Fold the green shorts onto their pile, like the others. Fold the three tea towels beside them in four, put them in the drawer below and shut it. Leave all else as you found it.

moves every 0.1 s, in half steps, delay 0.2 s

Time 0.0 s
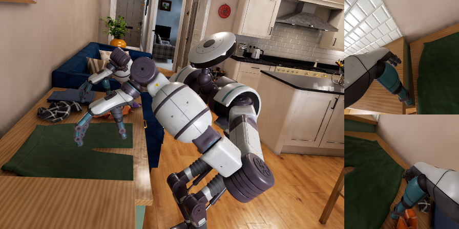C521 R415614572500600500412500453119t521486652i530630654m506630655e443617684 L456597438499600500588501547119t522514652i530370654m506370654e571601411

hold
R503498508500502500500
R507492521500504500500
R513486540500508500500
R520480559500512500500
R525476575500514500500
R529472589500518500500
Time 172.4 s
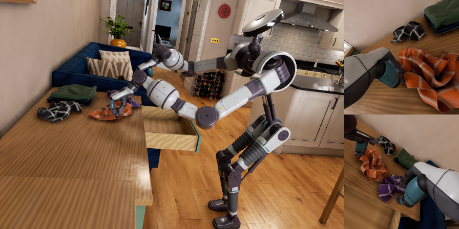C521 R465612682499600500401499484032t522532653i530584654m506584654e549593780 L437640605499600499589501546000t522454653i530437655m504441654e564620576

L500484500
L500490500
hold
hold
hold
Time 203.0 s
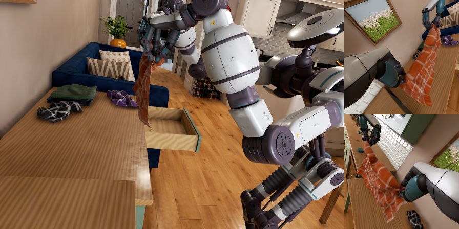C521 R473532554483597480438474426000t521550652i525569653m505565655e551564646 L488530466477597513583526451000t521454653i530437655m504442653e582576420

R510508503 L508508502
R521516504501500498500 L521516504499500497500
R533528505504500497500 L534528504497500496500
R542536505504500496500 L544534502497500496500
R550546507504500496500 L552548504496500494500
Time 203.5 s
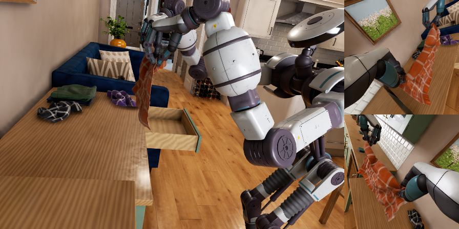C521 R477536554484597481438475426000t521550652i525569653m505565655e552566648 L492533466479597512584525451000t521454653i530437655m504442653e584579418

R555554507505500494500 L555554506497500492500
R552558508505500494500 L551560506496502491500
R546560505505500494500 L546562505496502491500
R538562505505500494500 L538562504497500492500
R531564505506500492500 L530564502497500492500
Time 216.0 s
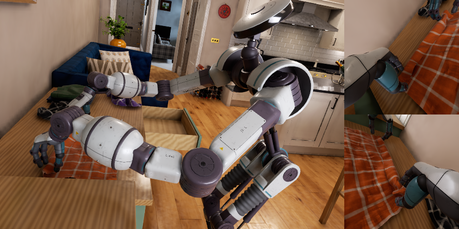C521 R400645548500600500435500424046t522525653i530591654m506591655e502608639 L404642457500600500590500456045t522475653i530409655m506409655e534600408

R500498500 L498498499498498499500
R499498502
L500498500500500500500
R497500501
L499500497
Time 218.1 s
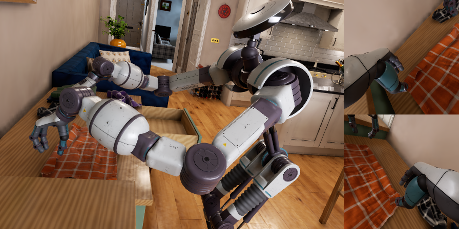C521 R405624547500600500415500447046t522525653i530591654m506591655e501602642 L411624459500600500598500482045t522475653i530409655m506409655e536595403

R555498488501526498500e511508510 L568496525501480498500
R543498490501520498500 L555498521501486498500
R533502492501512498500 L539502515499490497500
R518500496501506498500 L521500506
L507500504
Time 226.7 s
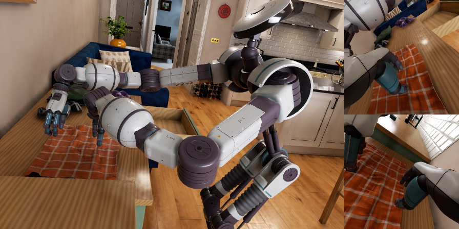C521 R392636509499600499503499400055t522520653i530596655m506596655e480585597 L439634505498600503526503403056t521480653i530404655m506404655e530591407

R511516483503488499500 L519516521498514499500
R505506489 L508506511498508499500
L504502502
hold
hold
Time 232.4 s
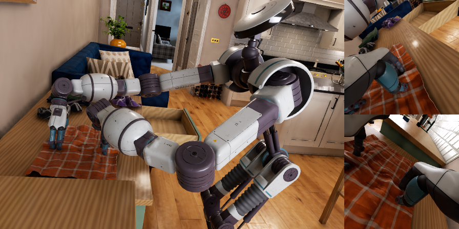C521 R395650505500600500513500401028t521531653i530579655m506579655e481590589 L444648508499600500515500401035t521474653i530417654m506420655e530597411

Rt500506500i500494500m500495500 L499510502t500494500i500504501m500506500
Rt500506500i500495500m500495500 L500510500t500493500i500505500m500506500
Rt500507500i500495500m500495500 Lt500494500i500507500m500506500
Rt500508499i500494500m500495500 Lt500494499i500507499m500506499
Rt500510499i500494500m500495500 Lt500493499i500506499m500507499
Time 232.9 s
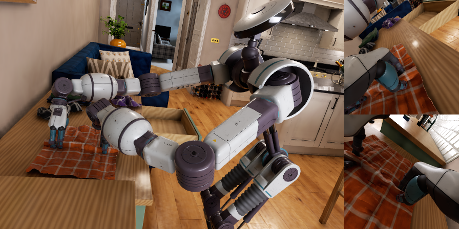C521 R395650505500600501513501401015t522536654i530570655m506573655e481590589 L444647509499600500515500401022t521467654i530422655m506428655e530597411

Rt500510499i500494500m500494500 Lt500493500i500506500m500506500
R498510499i500494499m500494500 L499508502m500505500
Rt500508499m500494500 Lt500494500i500504500m500505500
Rt500509499m500495500 Lt501491499i500506499
R498512499t500511497i500493497m500497498 Lt501490499i500506500
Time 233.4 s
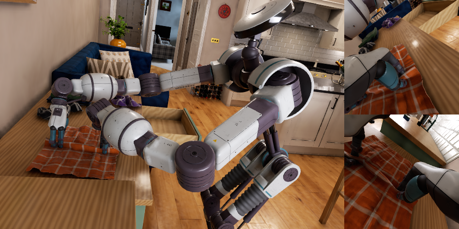C521 R395650505500600501513501401001t522542654i530564655m506564655e481590589 L444647508500600499515499401008t521463654i530432655m506436655e530597411

Rt502525492i499484494m501493496
Rt504538484i498476489m501489494 Lt500492499i500504499
Rt505542481i497473487m501487493 Lt501489497i500506498m500504498
R500512500 Lt503474491i499515494m501508495
L498510499t505462484i498522490m501512493
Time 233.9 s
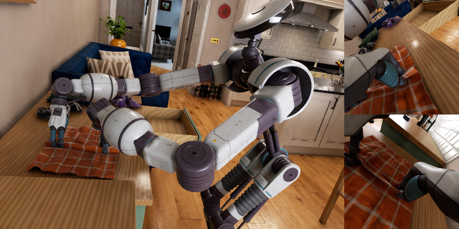C521 R395650505500600501513501401000t521544655i531562655m506561654e481590589 L444647509499600500515500401000t521458654i530438655m506438655e530597411

Lt505459482i498524488m501513493
L500510500m501513493
hold
Lm503510494
hold
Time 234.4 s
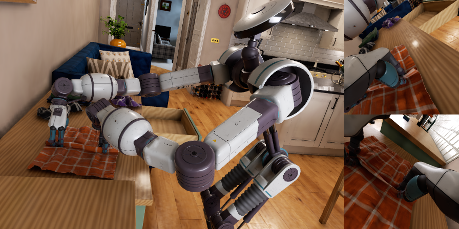C521 R395650505500600500513500401000t520544654i530562655m504560654e481590589 L443647508499600500515500401000t521456654i530438655m504441654e530597411

hold
L500510500
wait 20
R497508501 L500506500
R497502501 L500500500
R498494499 L500492500
R500484500 L502482501
R499474502 L502474501t505461482
R499470502 L502470501
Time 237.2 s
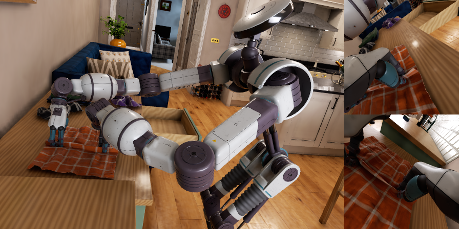C521 R395649505500600500513500401000t521545654i531562655m504560654e481589590 L443646508500600500515500401000t521455654i530437655m504442654e529597410

R499468502 L502468501501500498500
R498470499501500498500 L500470500
R498472499 L501472498
R499476497 L503476499
R500482500 L502482501
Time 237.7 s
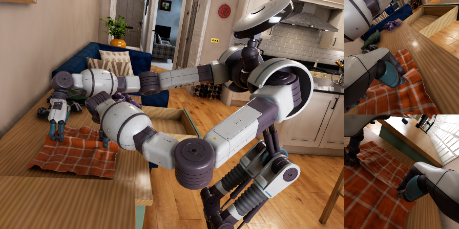C521 R395641505500600501513500401000t521545654i531562655m504560654e480586591 L443639509500600500515500401000t521455654i530437655m504441654e528594410

R500486500 L502488501500502500500
R497494501 L500494500
hold
hold
hold
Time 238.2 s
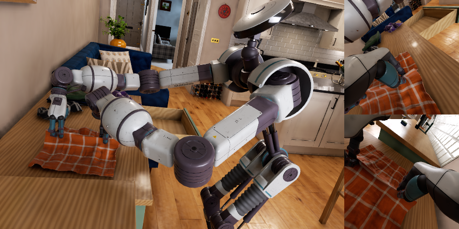C521 R395637505500600501513501401000t521545654i531562655m504560654e479585591 L443635508500600500514500401000t521455654i530437655m504441654e528593410

R500490500 L502490501
R500480500 L502480501
R501466498 L501468498e495478493
R502458496 L501460498
R503448495497500501500 L500448496
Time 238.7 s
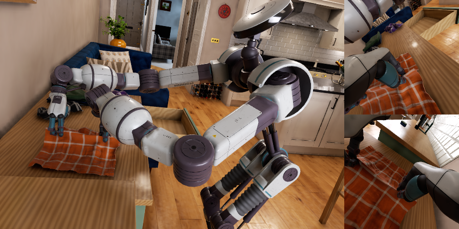C521 R395634505501600501513501401000t521545654i531562655m504560654e479584591 L443632508501600500514500401000t521455654i530437655m504442654e527591409

R502444492e494474508 L501444494500498500500
R503442490 L500444491
R505442487 L500444491
R505446485 L500446491
R504448484 L501450489
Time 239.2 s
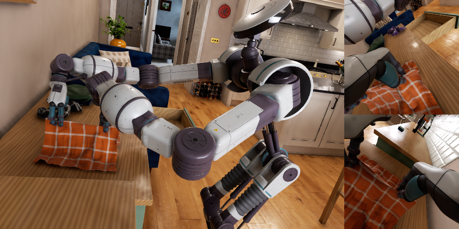C521 R396620502500600500513500401000t520545654i531562655m504560654e477578592 L443617507500600500515500401000t521455653i530437655m504443653e526584408

R503448481 L502452487
R504452479 L503452486
R504454475 L504454479e502470487
R505454473 L502454474
R506454470 L503454468
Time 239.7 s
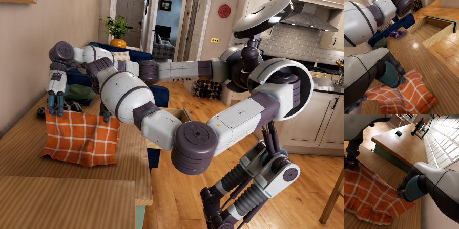C521 R397607497500600500513500401000t520545654i531561655m504560654e476572589 L444605503500600500515500401000t521455653i531437655m504443653e526578405

R506458465 L505460467498500499500
R507458459 L505458464
R508460457 L505458458
R507462454e498470468 L507462454
R509460451e499468466 L507464454
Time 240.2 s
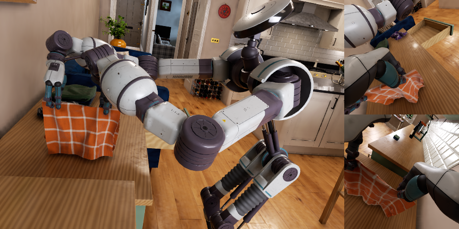C521 R399596488500600500513500401000t520545654i531561655m504560654e475565581 L445593494500600500515500401000t521455653i531437655m504443653e528573401

R507468454e502474465 L506466456
R507470459e502476465 L505470460
R505480469 L506480470
R503486477 L505488478
L501494489
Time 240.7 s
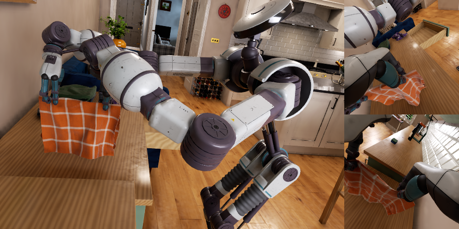C521 R400587476500600500513500401000t520545654i531561655m504560654e475558572 L447585482500600500515500401000t521455653i531437655m504443653e532569396

R501498498 L499498497
R499500502
hold
hold
hold
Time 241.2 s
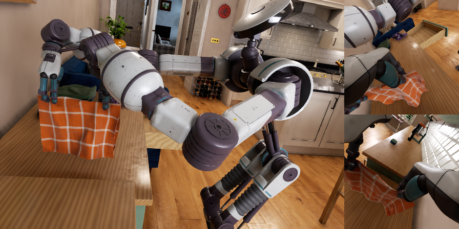C521 R401587475500600500513500401000t520545654i531561655m504560654e475557571 L447584482500600500515500401000t521455653i531437655m504443653e533569396

hold
hold
hold
hold
hold
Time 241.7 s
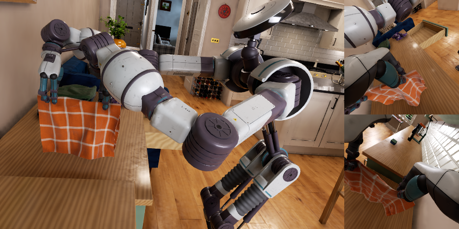C521 R401587475500600500513500401000t520545654i531561655m504560654e475558571 L447584482500600500515500401000t521455653i531437655m504443653e533569395

R499506502 L501506503
R497512505 L499514506
R497522510 L499524511500498500500
R495528515 L497528514
R495532520500498500500 L496532521501498503500e502510501
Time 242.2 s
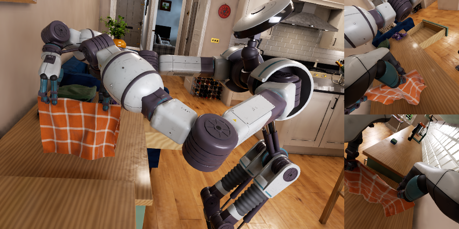C521 R400589476500600500513500401000t520545654i531561655m504560654e475559572 L447587483500600500515500401000t521455653i531437655m504443653e533570396

R495530524 L495532527
R495528529 L498530530
R493524532497498501500 L496524534498500499500
R493518537496498500500 L495520538496498500500
R492518543494500499500 L493516541
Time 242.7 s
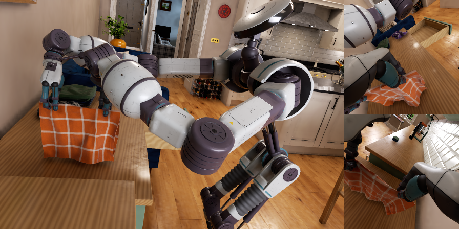C521 R399597483500600499514499401000t520545654i531561655m504560654e475565577 L446595490500600500516500401000t521455653i531437655m504443653e531573398

R493518546 L494516544497500501500
R493516546496500500500e501516543 L494516544496500498500
R493516541494500499500e503516539 L495516542
R492518543492500498500e503520538 L494518539496500500500
R493520541490500497500 L495520542494500499500
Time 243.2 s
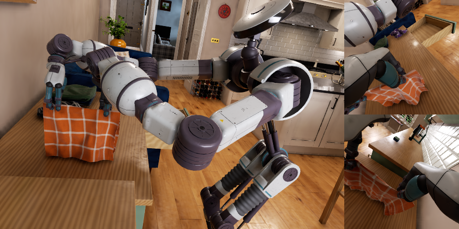C521 R397601494500600494514494401000t520545654i531561655m504560654e476570588 L444599501501600496517496401000t521455653i531437655m504443653e525574405

R492522543490500497500 L493520541494500499500
R493524541490500497500 L493520541494500499500
R491522540489500499500 L495524538493500501500e478496525
R495526538489500499500 L496524538493500501500
R495526538490500497500 L495524538494500499500
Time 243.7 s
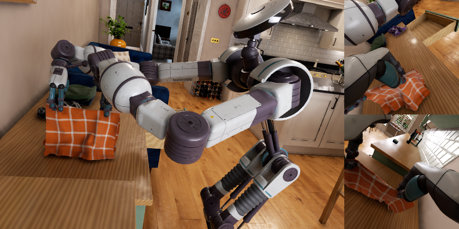C521 R395607504502599485514485402000t520545654i531561655m504560654e477577597 L442605511501600491517491402000t521455653i531437655m504443653e519575412

R493526537490500497500 L495524538494500499500
R491528536489500499500 L494526535494500499500
R494530535489500499500 L495530533494500499500
R494532535489500499500 L497532532494500499500
R495532533487500498500 L497532532493500501500
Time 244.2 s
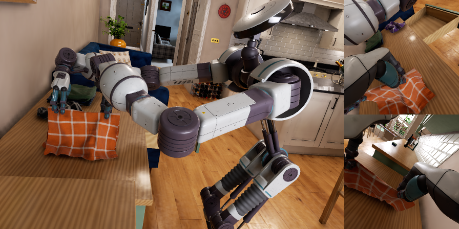C521 R394614513503597476513476404000t520545654i531561655m504560654e480584603 L441612520503599485516485403000t521455653i531437655m504443653e513576420

R495536531487500498500e509522518 L496534530491500500500
R494536530487500498500 L496534530492500498500
R492538529487500498500 L496534530492500498500
R495538529487500498500 L496536530493500501500
R495538527487500498500 L495536527493500501500e486502529
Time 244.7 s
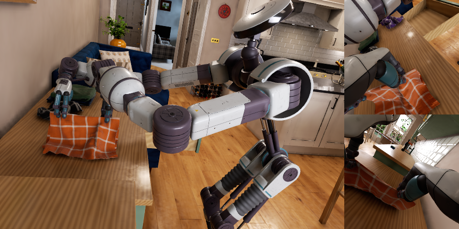C521 R392622521505593465513464407000t520545654i531561655m504560654e483590607 L440621528504597478516477404000t521455653i531437655m504443653e509578429

R494536526487500498500 L498536526492500498500
R495538524487498498500 L496536525492500498500
R495542524487498498500 L497540523491500500500
R495542524487500498500 L497540523491500500500
R495542522487500498500 L497540523491500500500
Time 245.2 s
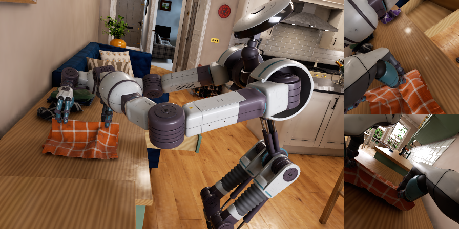C521 R391632528507588454513453412000t520545654i531561655m504559654e485596607 L439630534505595471516470406000t521455653i531437655m504443653e505579437

R495540522487500498500 L498540521492500498500
R495536518489500499500 L499536520494500499500
R497532514491500500500 L499532515496500500500
R497524510 L501524512496500500500
R498516508497500501500 L501518507
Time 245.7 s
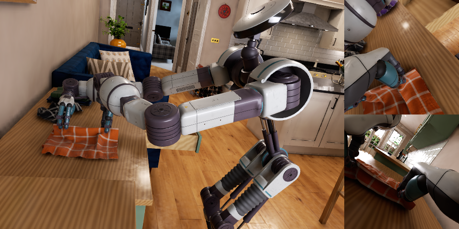C521 R391643533508582444512443418000t520545654i531561655m504559654e486599604 L438641539506593464515463408000t521455653i531437655m504443653e503582445

R498508504498500499500
hold
hold
hold
R497498505 L499502506e496494503
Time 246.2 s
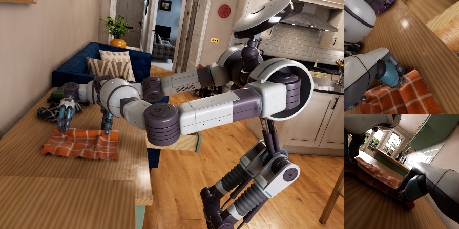C521 R391645534508582443511442419000t520545654i531561655m504559654e486598602 L438642540506593463515463409000t521455653i531437655m504443653e503583447

R496500512 L498502513
R496500516502498501500 L498502517
R496500516 L498504517
R495500513 L497504514
R496502512502500501500 L498504513
R498500508 L500502509
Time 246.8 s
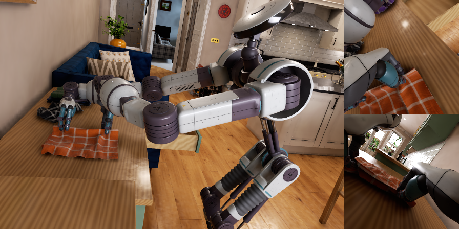C521 R390645537509582443512443419000t520545654i531561655m504559654e485597602 L437643544506593463515463409000t521455653i531437655m504443653e501583450

hold
hold
hold
Rt506540482m502490495 L500500500t505462483m503508495
R499500502t504527489i498487494m502499498 L501500503t503474490i498513494m502500498
R498498504t502502497i499509500m500514500 L499498506t501498497i499490500m500483501
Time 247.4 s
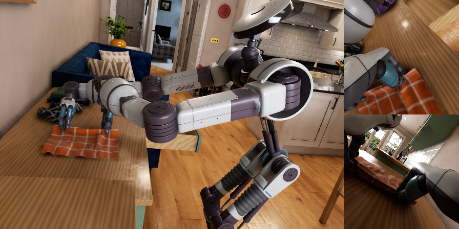C521 R390645538508582444512443419000t520545654i531561655m504559654e485597603 L437643545506593463516463409000t521455653i531437655m504443653e501583451

Rt501484499i500525500m501525501 L500498509t500516500i500478500m499470503
R500496504t502480500i500524500m501520500 L499498511503500499500t501521500i500478500m500474501
R500498504t500480501i500521500m501518501 L497498510t500520502i500481500m501484500
R499498506t500492500i500508499m501508500 L496498512t500508501i500492500m500496499
R500498504t500499500i500502500 L497498514i500498500
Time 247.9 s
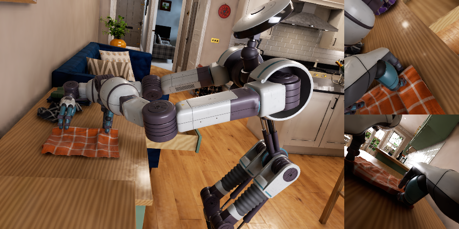C521 R390645539508582444512443419032t522531653i530585655m505582654e485596603 L436643547506593464515464408033t521469653i530416655m506413655e501583453

R499498506i500499500 L497498514502500501500t500499500
R499498506 L498498513
R500496504 L496498512
R500496504 L496498512502502501500
R499498506 L498498513
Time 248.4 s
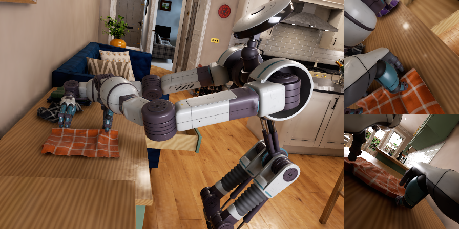C521 R389644541508582444512443419041t522528653i530589654m506588654e484596604 L436642551506593465515464408040t521472653i530412655m506411655e500583456

L500498509502500501500
R499498502 L499498506
R499498502 L498498504
R500500500499500502500 L498500504
hold
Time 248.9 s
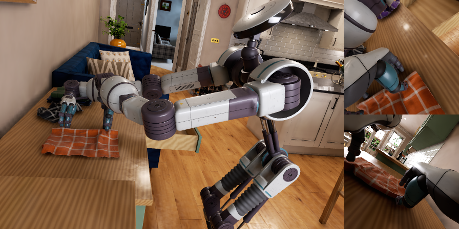C521 R389643542508582444512443419040t522528653i530588654m506589654e484595604 L435642553505594466515466407040t521472653i530412655m506411655e500583457

R500500500
hold
hold
hold
hold
R503500499
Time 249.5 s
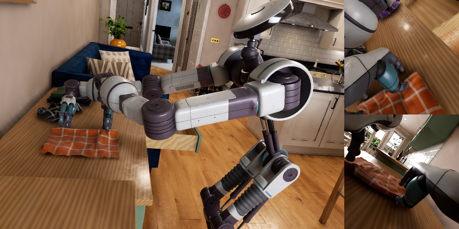C521 R389643542508582444513443419040t522528653i530588654m506589654e485596605 L435642553505594466515466407040t521472653i530412655m506411655e500583457

hold
hold
hold
R495494513t500496500i500504500m500504500 L499496511503500499500t500503500i500497500m500497500
R494486530501500498500t500492500i500507500m500507500 L498490521t500506500i500494500m500494500
R491474549503500499500t500489500i500510500m500510500e492470521 L496480530504500500500t500509500i500491500m500491500
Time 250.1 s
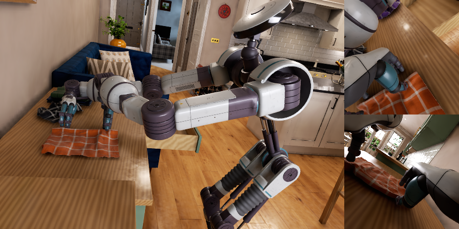C521 R390643542508582444513443419041t522528653i530589654m506589654e485596605 L435642553505594466515466407040t521472653i530412655m506411655e500583458

R489466557507502499500t500489500i500511500m500511500 L496472530506498501500t500511500i500489500m500490500
R491454554512510499500t500492500 L496462512508492502500t500510500i500491500m500491500
R498450539514518498500 L500456491510486503500e503484468
R503442535516524499500 L500446469510480503500
R504432531517526502500 L500438455510478503500
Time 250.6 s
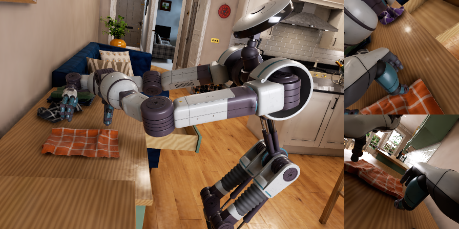C521 R387635554506586449508448415068t521514653i530602655m506602654e487594618 L434635559506596472519471406067t521485653i530398655m505398655e499581458

R507440526518528500500 L501442445512478504500
R508450520516528499500 L501450440512478504500
R511470510514528498500e529496566 L499470439510476503500
R512486504513528497500 L497486443507472504500
R514498498510530494500 L498498445504470504500
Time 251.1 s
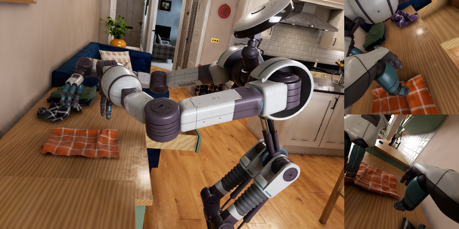C521 R388621562496593464486464408069t521513653i530603655m506603654e495594639 L434621547507598483538481409070t521487653i530397655m505397655e504579440

R516498495508530493500 L496498446504468504500e526500444
R521500493508528493500 L495500444504466504500e528498445
R523498489508528493500 L496500442503466504500
R528498485510530494500 L497500440503468504500
R529502483510530494500 L495502439504468506500
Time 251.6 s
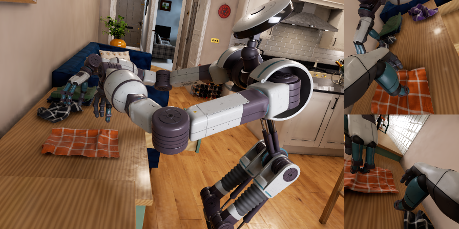C521 R392620561493597475460475412069t521513653i530603655m506603654e501593650 L434620532507599490563488423070t521487653i530397655m505397655e512580425

R533504479508530493500 L491502437504466506500
R535502475509530491500 L491500437503466504500
R539502471511528492500 L492500436503468504500
R541504467510528494500e499488506 L491502433504468506500e532500458
R545504460508530493500 L490502430504466506500
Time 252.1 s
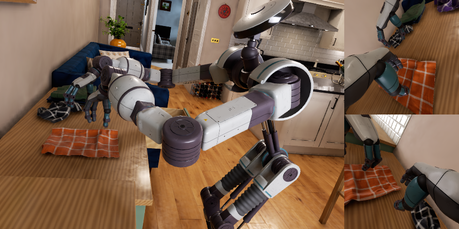C521 R400621556494599487436486425069t521513653i530603655m506603654e504591655 L432620516505600495584493446070t521487653i530397655m505397655e520582413

R548504455509530491500 L489498429502466505500
R547506452511526492500 L490500435503470504500
R540506455510524494500 L489502441503474504500
R534506463507520495500 L493504452501478503500
R525504472504514496500 L495500466501484503500
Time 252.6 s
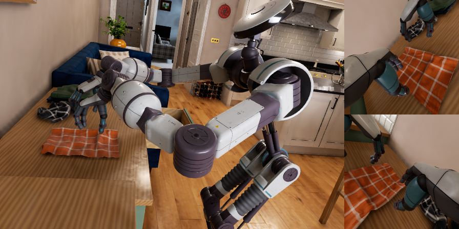C521 R412622546498600497418496443069t521513653i530603655m506603654e502591652 L429620499502600500596498472070t521487653i530397655m505397655e528583404

R514502485 L496498482
R505502494501502498500 L496498494499498502500
L500500500
R500500500500500500500
hold
